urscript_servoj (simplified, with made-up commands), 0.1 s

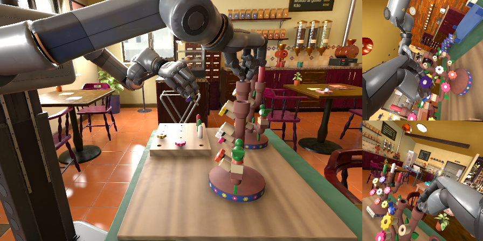R joints 70 19 -36 59 82 -45 -9, 755 99 323, 9 55 -83, 65 60 46, 0, tips 15 40 123, 24 51 125, 6 51 124, -13 42 61. L joints 9 50 -27 130 4 -45 17, 585 169 249, 66 11 -74, -63 62 -47, 29, tips 16 -21 123, 26 -69 125, 6 -65 124, -14 -43 56. Torso joints 712. Base. Camera 824 -409 369, -41 86 -31, 91 42 -2
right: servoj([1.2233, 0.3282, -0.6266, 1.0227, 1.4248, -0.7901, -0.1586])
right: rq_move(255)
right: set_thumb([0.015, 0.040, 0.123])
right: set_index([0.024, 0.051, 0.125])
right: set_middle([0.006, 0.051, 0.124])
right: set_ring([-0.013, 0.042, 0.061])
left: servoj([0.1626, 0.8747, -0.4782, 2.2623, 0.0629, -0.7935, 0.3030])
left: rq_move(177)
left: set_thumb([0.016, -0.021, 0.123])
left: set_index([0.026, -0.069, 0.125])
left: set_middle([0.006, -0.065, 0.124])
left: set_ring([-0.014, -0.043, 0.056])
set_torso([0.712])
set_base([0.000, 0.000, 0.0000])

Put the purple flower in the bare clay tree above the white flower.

right: servoj([1.2233, 0.3280, -0.6257, 1.0215, 1.4265, -0.7906, -0.1606])
right: set_thumb([0.016, 0.042, 0.122])
right: set_index([0.024, 0.049, 0.125])
right: set_middle([0.006, 0.049, 0.123])
right: set_ring([-0.013, 0.042, 0.060])
left: servoj([0.2673, 0.7377, -0.5543, 2.1486, -0.1128, -0.7465, 0.2891])
left: rq_move(217)
left: set_thumb([0.020, -0.054, 0.112])
left: set_index([0.024, -0.050, 0.119])
left: set_middle([0.006, -0.053, 0.118])
left: set_ring([-0.013, -0.042, 0.057])
set_base([0.000, 0.000, 0.0002])
